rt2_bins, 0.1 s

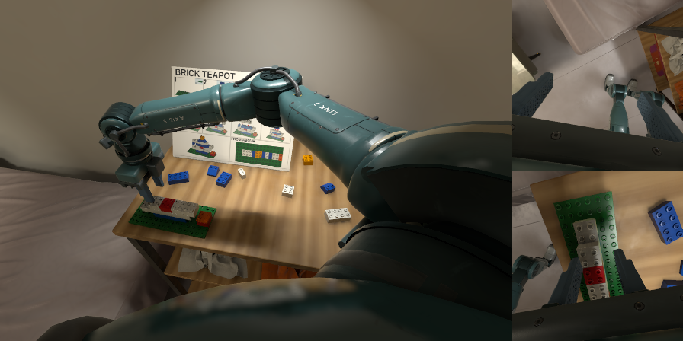R 540 -71 94, 2 3 -100, 66 -75 0, 43. L 452 363 297, 0 0 -100, 0 -100 0, 110. Base. Head -39 46. Camera 92 -50 545, 54 -44 -72, -63 -78 0

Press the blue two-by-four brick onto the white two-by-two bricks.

0 139 117 130 131 123 139 145 128 128 128 128 128 128 0 128 128 128 128 128
